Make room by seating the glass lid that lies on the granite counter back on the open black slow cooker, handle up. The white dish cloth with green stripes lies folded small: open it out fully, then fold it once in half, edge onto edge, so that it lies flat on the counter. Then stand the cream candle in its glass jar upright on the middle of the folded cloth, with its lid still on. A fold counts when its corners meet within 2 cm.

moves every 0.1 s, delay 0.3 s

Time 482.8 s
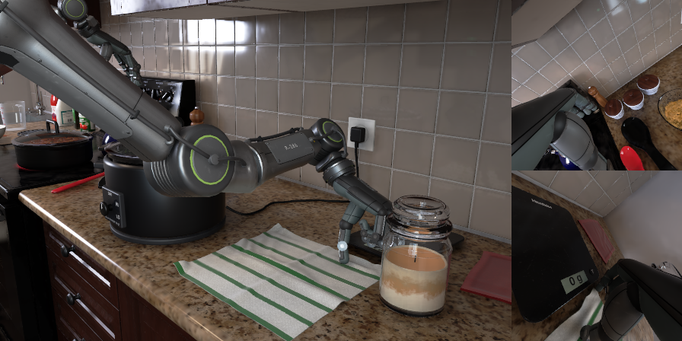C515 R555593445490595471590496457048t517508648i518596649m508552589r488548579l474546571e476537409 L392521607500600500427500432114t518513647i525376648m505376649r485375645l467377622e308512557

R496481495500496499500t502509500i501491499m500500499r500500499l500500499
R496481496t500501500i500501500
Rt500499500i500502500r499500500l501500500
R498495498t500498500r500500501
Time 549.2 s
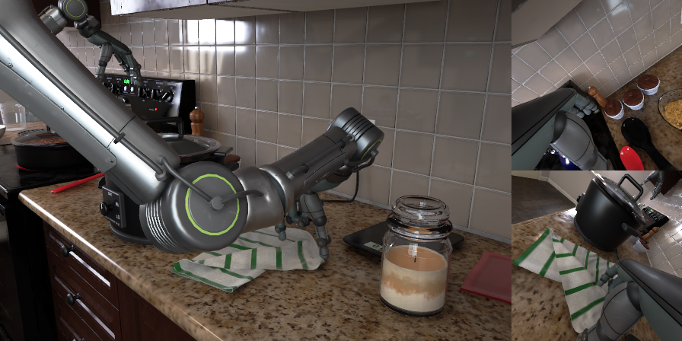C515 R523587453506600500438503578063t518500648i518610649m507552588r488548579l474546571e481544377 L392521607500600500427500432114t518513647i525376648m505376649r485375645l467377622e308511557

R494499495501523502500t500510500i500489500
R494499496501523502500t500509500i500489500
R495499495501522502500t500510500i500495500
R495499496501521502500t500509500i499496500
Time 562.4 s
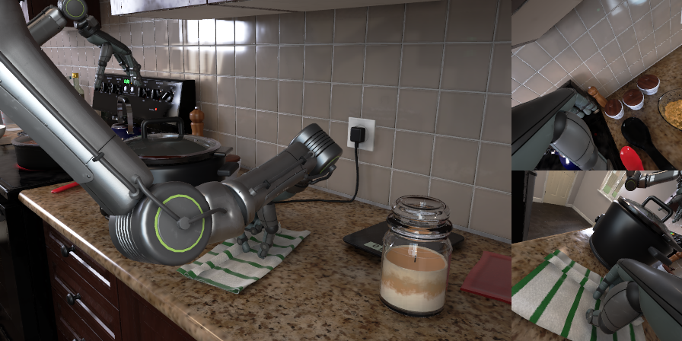C515 R500593458497600502419496559011t518535648i518575649m508552589r489548579l475547571e470551385 L392521607500600500427500432114t518513647i525376648m505376649r485375645l467377622e308512557

R492500504t500483500i500511500
R492500504t500482499i500511500
R493500504t500482499i500511500
R493500504t500482498i499511500
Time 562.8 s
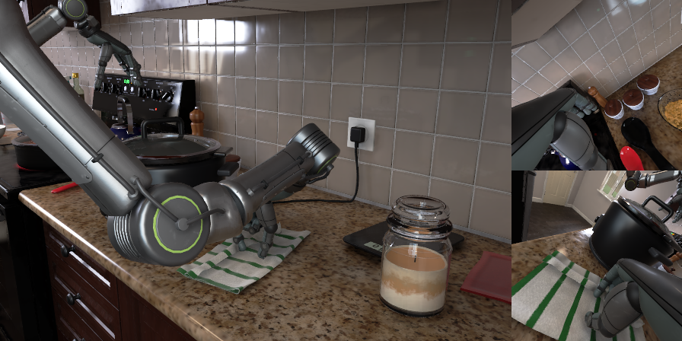C515 R498593459497600503419496559021t518528648i518581649m507552589r489548579l475547571e469552385 L392521607500600500427500432114t518513647i525376648m505376649r485375645l467377622e308512557

R493499504t500483498i499511500
R492499504t500484498i500512500
R492499504t500490499i500512499
R493499504t500501502i500509500
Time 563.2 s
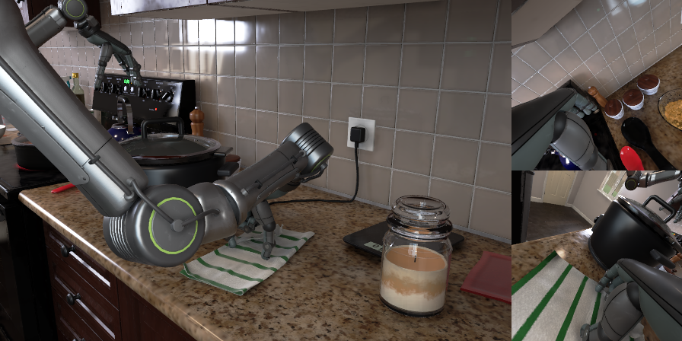C515 R496593461497600502419496559049t518507647i518595649m507552589r489548579l475547571e467552387 L392521607500600500427500432114t518513647i525376648m505376649r485375645l467377622e308512557

R494499503t500507503i500505500
hold
hold
Rt500502500
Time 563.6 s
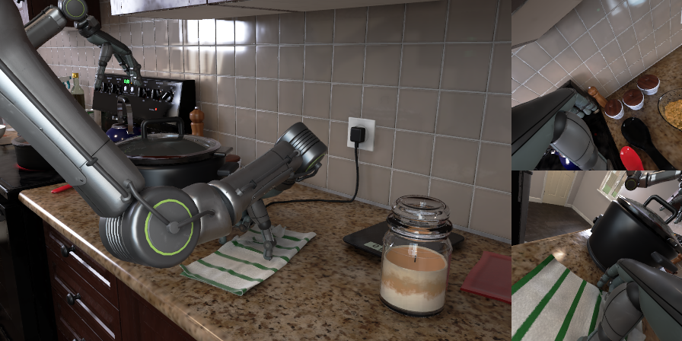C515 R494593463497600503419496559071t518493646i518610649m507552589r489548579l475547571e465553388 L392521607500600500427500432114t518513647i525376648m505376649r485375645l467377622e308511557

R499500499501500501500t500502500
hold
hold
Rt500502500
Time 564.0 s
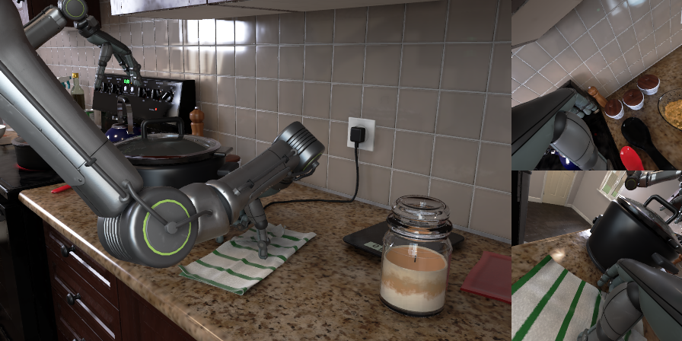C515 R493593463497600502419496559065t518499648i518612649m507552589r489548579l475547571e465553389 L392521607500600500427500432114t518513647i525376648m505376649r485375645l467377622e308511557

hold
R500494498
R500485498
R500481498
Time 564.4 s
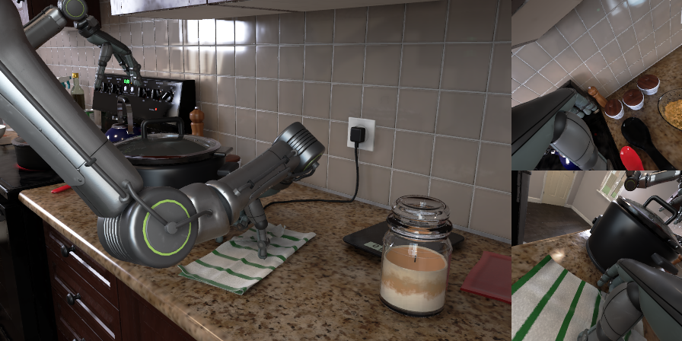C515 R492593464497600503419495559065t518499648i518612649m507552589r489548579l475547571e465553388 L392521607500600500427500432114t518513647i525376648m505376649r485375645l467377622e308512557

R500484499t500499500
R500492498500500500500
R500496499
hold
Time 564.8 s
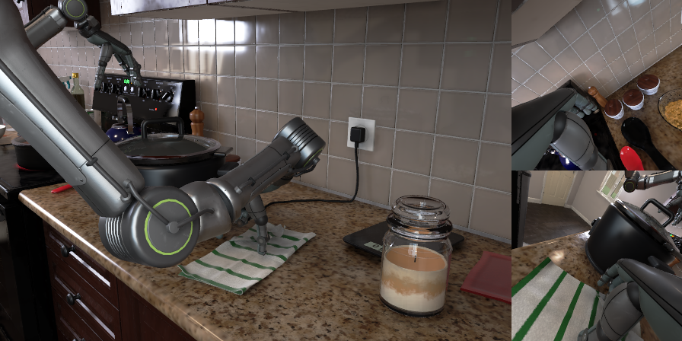C515 R493590464496600503419495559063t518501648i518612649m507552589r489548579l475547571e465553388 L392521607500600500427500432114t518513647i525376648m505376649r485375645l467377622e308512557

hold
hold
hold
R505496500t500504500i500497500
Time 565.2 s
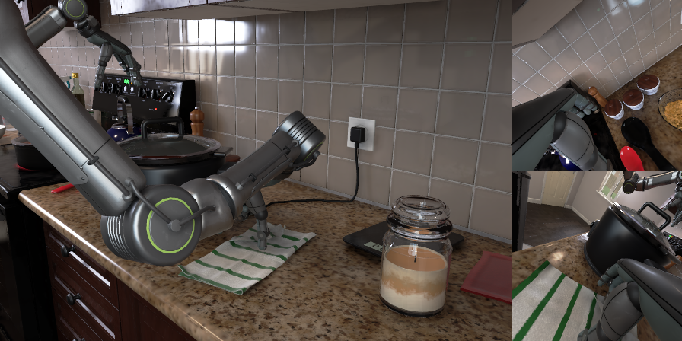C515 R493588463496600503419495559064t518500648i518612649m507552589r489548579l475547571e466553388 L392521607500600500427500432114t518513647i525376648m505376649r485375645l467377622e308512557

R510492502500501500500t500508500i500494500
R515488503t500511500i500491500
R517487503500502500500t500511500i500490500
R519489504t500511500i500489500
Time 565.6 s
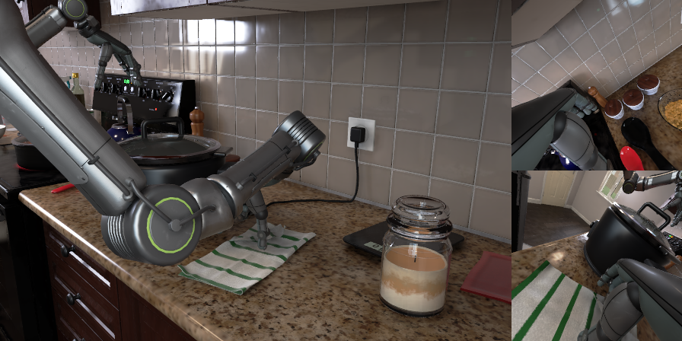C515 R493588464496600503419495559063t518501648i518611649m507552589r489548579l475547571e466552388 L392521607500600500427500432114t518513647i525376648m505376649r485375645l467377622e308512557

R520492505501502500500t500511500i500489500
R522493505501502500500t500510500i500489500
R522494505t500509500i500489500
R521495506500502500500t500509500i500489500
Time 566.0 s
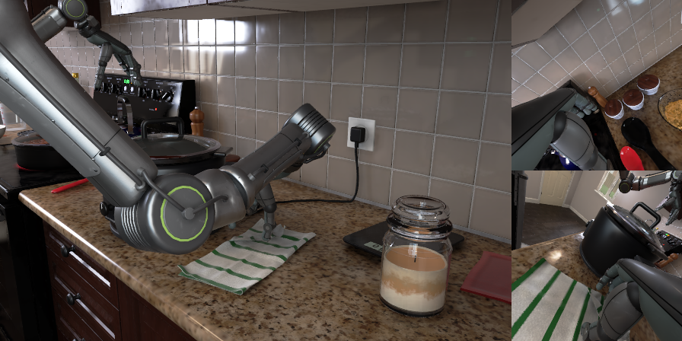C515 R498585465496600503420495560044t518514648i518599649m507552589r489548579l475547571e471549390 L392521607500600500427500432114t518513647i525376648m505376649r485375645l467377622e308512557

R518497506t500509500i500489500
R516498506t500509500i500494500
R515499506501501500500t500503500i500495500
R513499507t500503500
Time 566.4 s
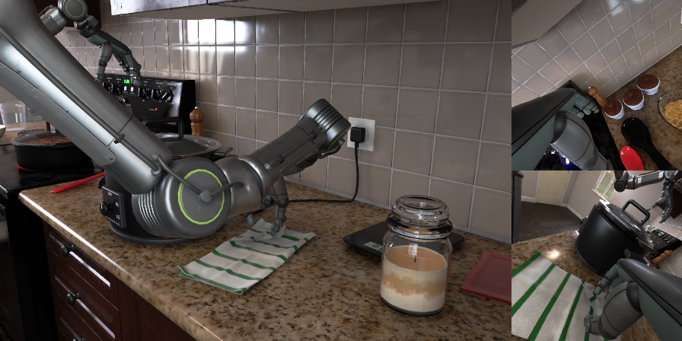C515 R505583467496600503421495562025t518526648i518585649m507552589r489548579l475547571e476544392 L392521607500600500427500432114t518513647i525376648m505376649r485375645l467377622e308511557

R511501506i500495499m500500499r500500499
R509501506t501507499i501492498m500500497r499500497l500500498
R507501506t500501500i499500500m500501500r499500500l501500500
R505501504m500500501r500500501
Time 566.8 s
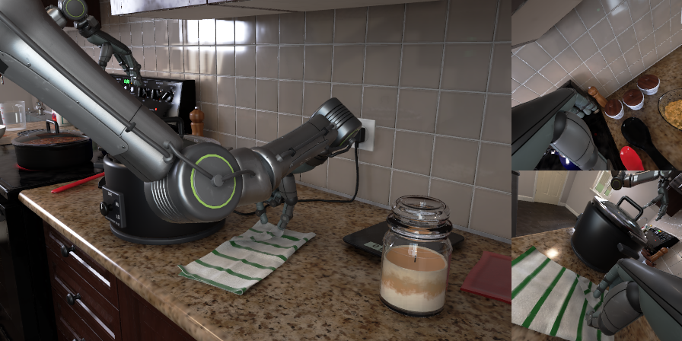C515 R510583470496600504422494563014t518533648i518577650m507552589r489548579l475547571e479540395 L392521607500600500427500432114t518513647i525376648m505376649r485375645l467377622e308511557

Ri499504501l500500501
hold
hold
hold
